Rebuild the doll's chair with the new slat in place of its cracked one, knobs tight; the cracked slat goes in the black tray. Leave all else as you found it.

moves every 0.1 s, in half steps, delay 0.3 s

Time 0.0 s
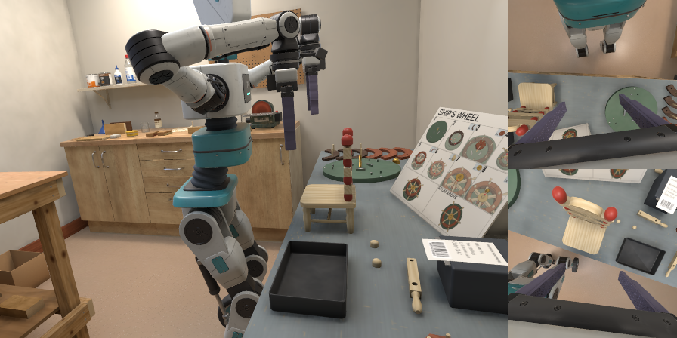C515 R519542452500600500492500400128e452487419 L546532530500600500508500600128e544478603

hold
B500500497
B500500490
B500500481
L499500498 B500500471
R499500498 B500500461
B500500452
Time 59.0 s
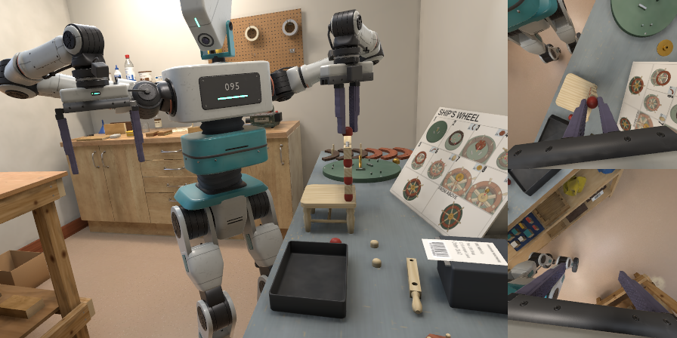C515 R415542430500600500413500450128e350487467 L559541471500600500590500543026e593487537

L499502498500386500500
L500502500500386500500e495482503
L499502498500386500500
L499502498500386500500
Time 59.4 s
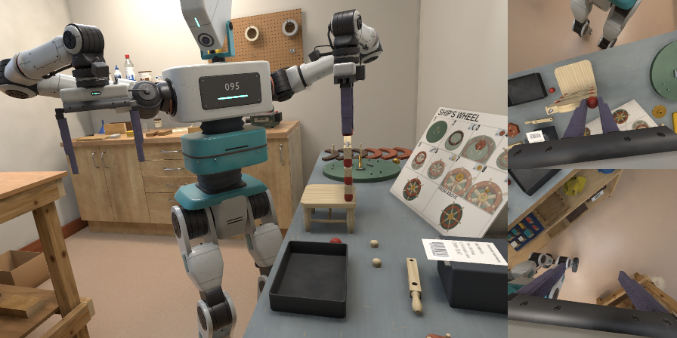C515 R415542430500600500413500450128e350487467 L559541471500600500536500593026e593483538

L499502498500386500500e493482504
L499502498500386500500
L499502498500386500500
L499502498500386500500e493482504
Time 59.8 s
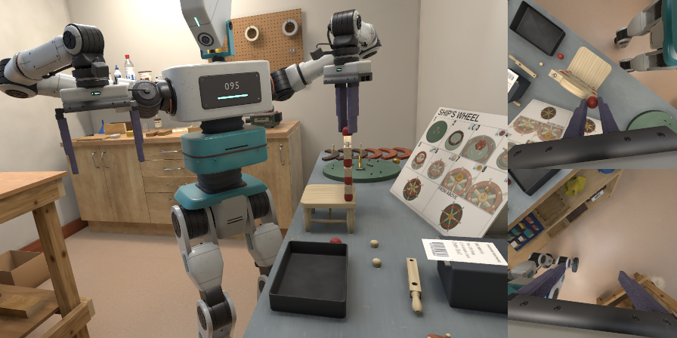C515 R415542430500600500413500450128e350487467 L559541471500600500452500588026e592480539

L499502498500388500500
L501500497498386501500
L501502497498386501500e491480504
L501500497500386500500
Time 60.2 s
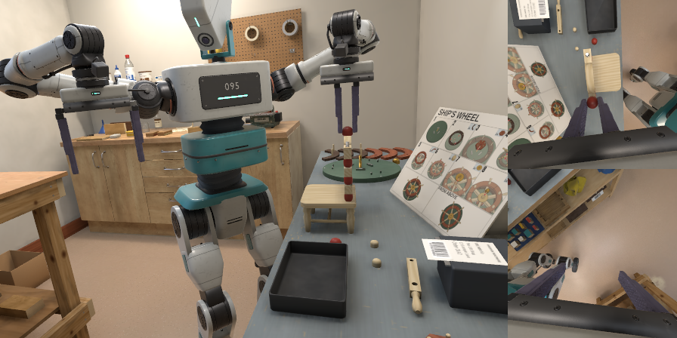C515 R415542430500600500413500450128e350487467 L559541472500600500401500510026e590476540

L499500498500386500500
L499502498500386500500e487476504
L499502498500386500500
L501502497500386500500
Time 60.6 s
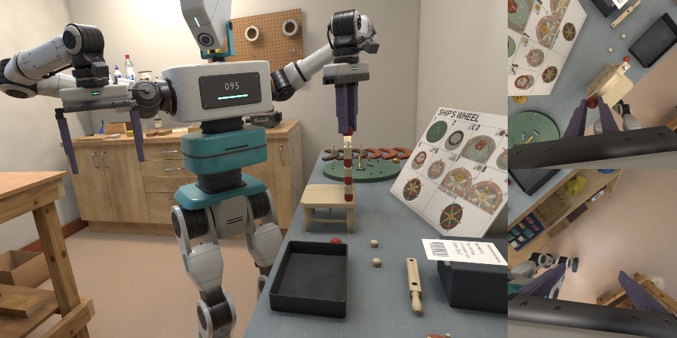C515 R415542430500600500413500450128e350487467 L559541471500600500427500431026e588472540

L501502497500386500500
L499502498499386498500e481472503
L500502500499394498510
L500502500500434500500
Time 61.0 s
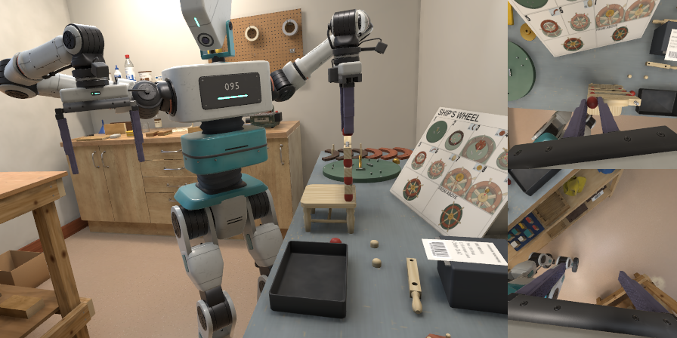C515 R415542430500600500413500450128e350487467 L559541471500600500505500400026e585467541

hold
hold
hold
L500500500500500500500
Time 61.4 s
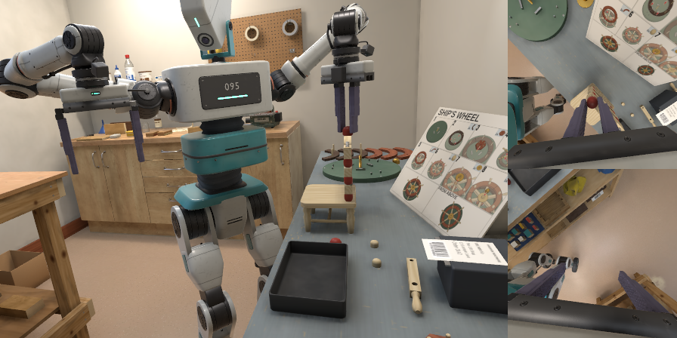C515 R415542430500600500413500450128e350487467 L559541471500600500569500428026e582462542

hold
hold
L500498500500548500500
L500500500500596500500
L502502499500614500500
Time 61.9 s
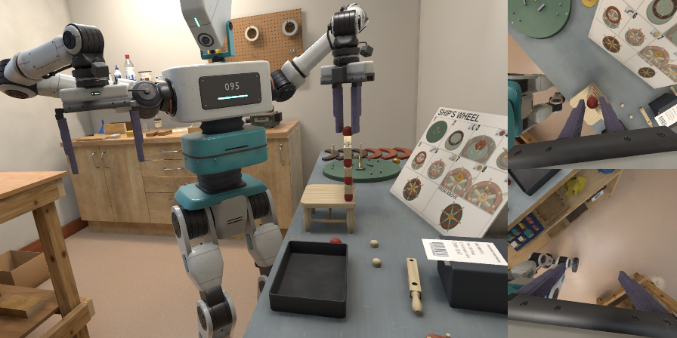C515 R415542430500600500413500450128e350487467 L559541471500600500571500429036e582462542

L502500499500614500500e513520496
L500500500500614500500
L498500501500614500500
L500502500500614500500
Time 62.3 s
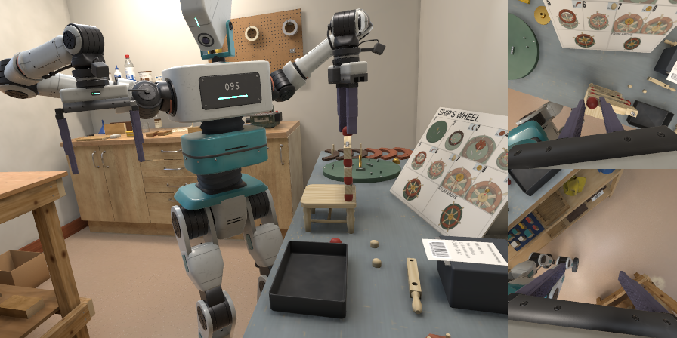C515 R415542430500600500413500450128e350487467 L559541471500600500510500400036e585466541

L500500500500614500500e510518497
L500500500500614500500
L500500500500614500500
L500502500500614500500e508518498
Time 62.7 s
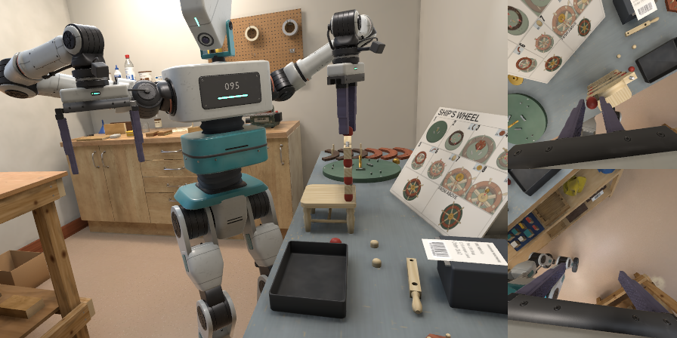C515 R415542430500600500413500450128e350487467 L559541471500600500431500428036e588471540

L500500500500614500500
L500500500500612500500
L500500500501612502500e505516497
L500500500501614502500
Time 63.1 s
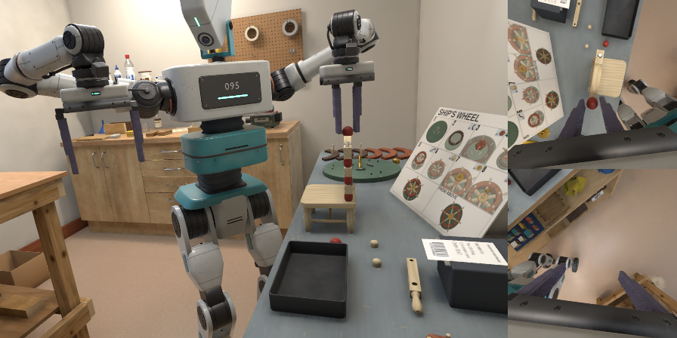C515 R415542430500600500413500450128e350487467 L559541471500600500400500506036e590475540

L500500500500614500500
L500502500500614500500e504514496
L500502500500614500500
L499500498500614500500
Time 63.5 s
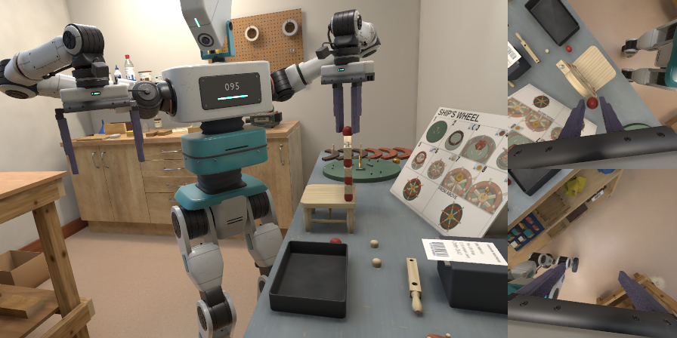C515 R415542430500600500413500450128e350487467 L559541471500600500440500580036e591479539

L500500500500614500500
L500500500500614500500e503510496
L500500500500614500500
L500500500500614500500
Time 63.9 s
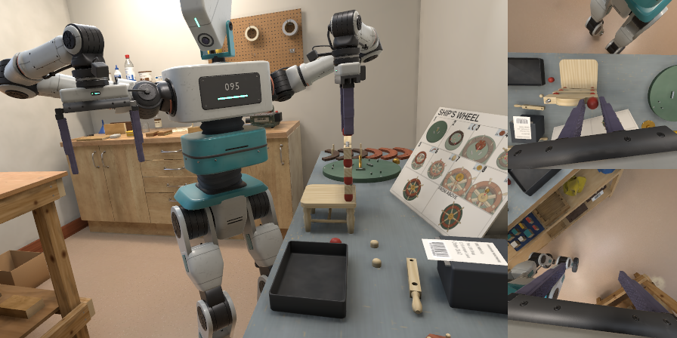C515 R415542430500600500413500450128e350487467 L559541471500600500522500598036e592483538

L500500500500614500500e503512496
L500500500500614500500
L500500500500606500464
L500500500500566500500
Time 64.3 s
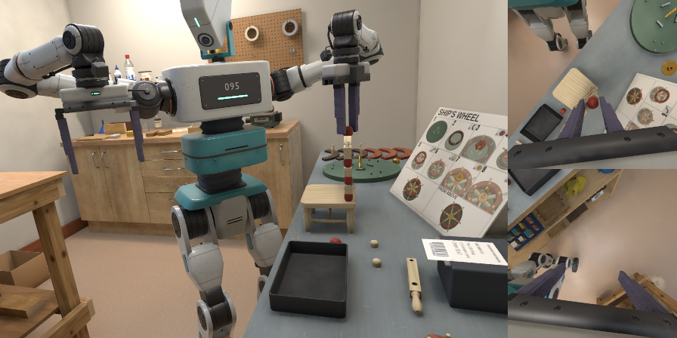C515 R415542430500600500413500450128e350487467 L559541471500600500583500556036e593486537

hold
hold
hold
hold
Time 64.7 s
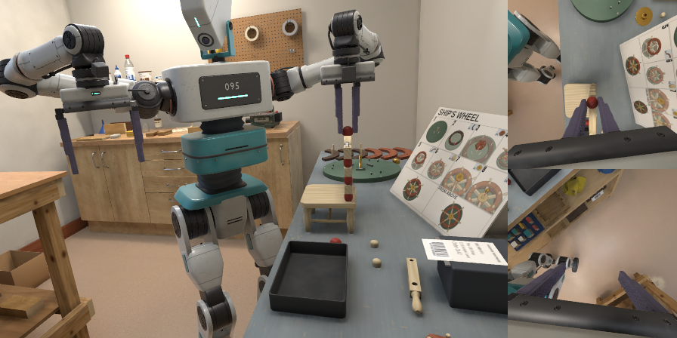C515 R415542430500600500413500450128e350487467 L559541471500600500599500487026e594489536

L500500500500452500500e497488504
L500500500500404500500
L500500500500388500500
L500500500500386500500
L499500498500386500500e495480503
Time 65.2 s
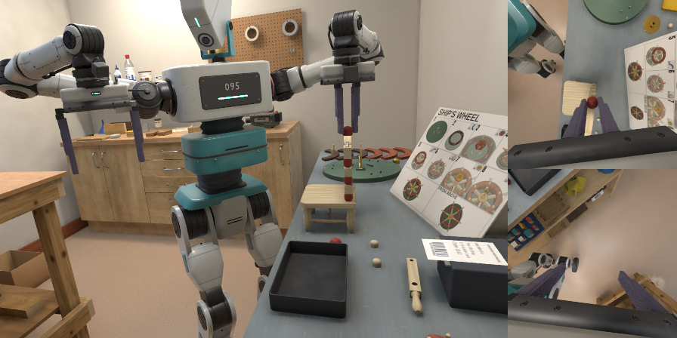C515 R415542430500600500413500450128e350487467 L559541471500600500599500512026e594488537

L499500498502386499500
L497500499500386500500
L498500501500386500500
L500500500500386500500e496482504
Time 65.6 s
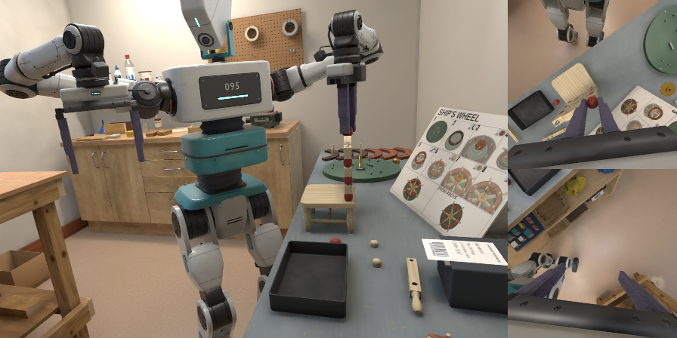C515 R415542430500600500413500450128e350487467 L559541471500600500556500583026e593485538

L499500498500386500500
L499500498500386500500
L499500498500386500500e493484504
L499502498500386500500
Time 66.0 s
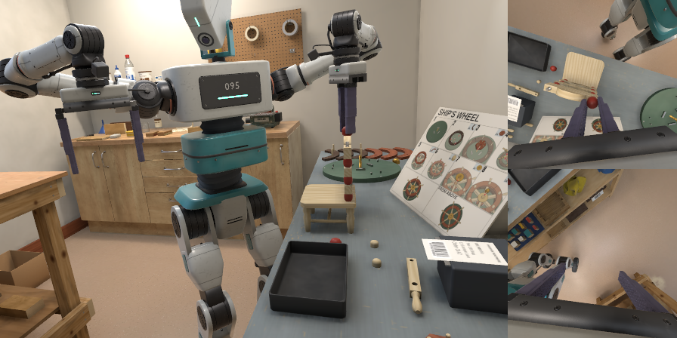C515 R415542430500600500413500450128e350487467 L559541471500600500473500596026e592482538

L499502498500386500500
L501502497500386500500e494480505
L502502499498386501500
L499502498498386501500
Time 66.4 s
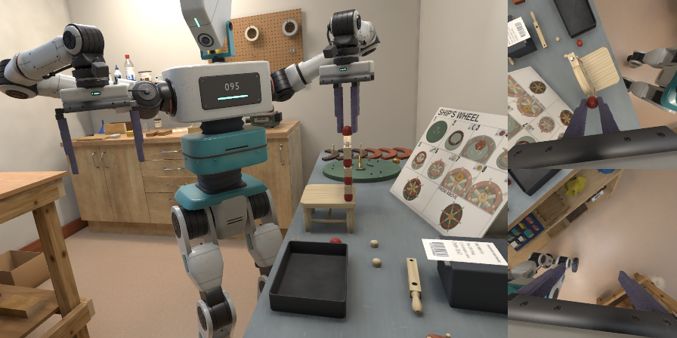C515 R415542430500600500413500450128e350487467 L559541471500600500414500551026e591478539

L499500498500386500500e491480504
L499500498500386500500
L499500498500386500500
L499500498500388500500e488478504
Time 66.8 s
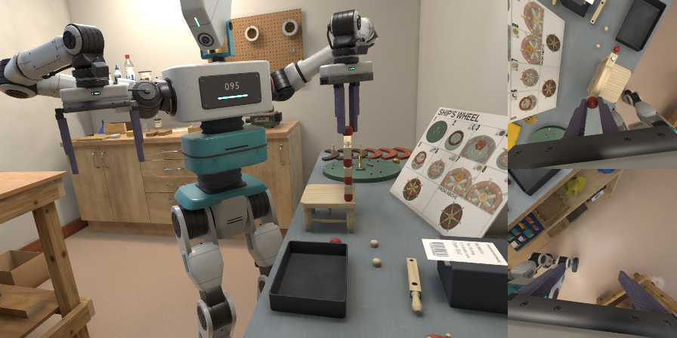C515 R415542430500600500413500450128e350487467 L559541471500600500409500458026e589474540

L499500498500386500500
L499500498500386500500
L500500500500386500500e485474505
L500500500500386500500
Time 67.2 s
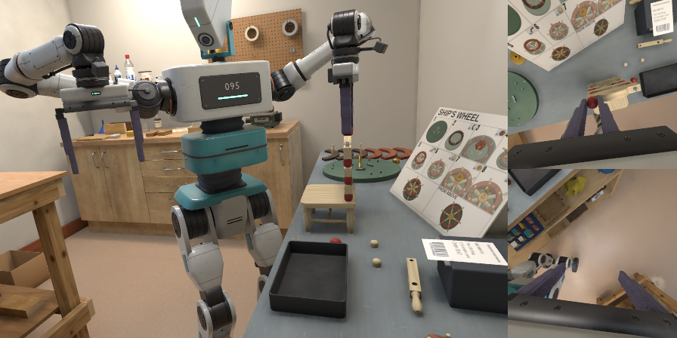C515 R415542430500600500413500450128e350487467 L559541471500600500473500404026e587469541

L500500500500394500510
L500500500500434500500
hold
hold
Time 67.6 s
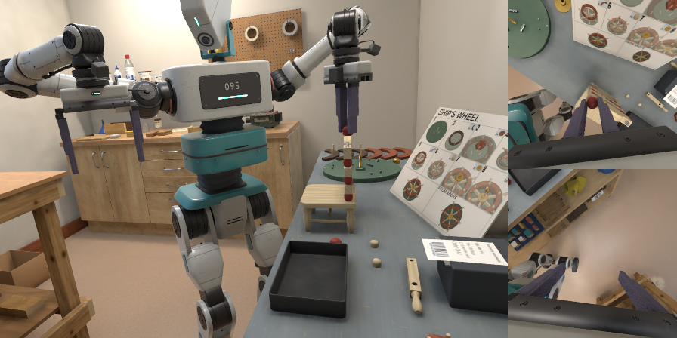C515 R415542430500600500413500450128e350487467 L559541471500600500546500411026e584464542

L500500500500500500500
hold
hold
hold
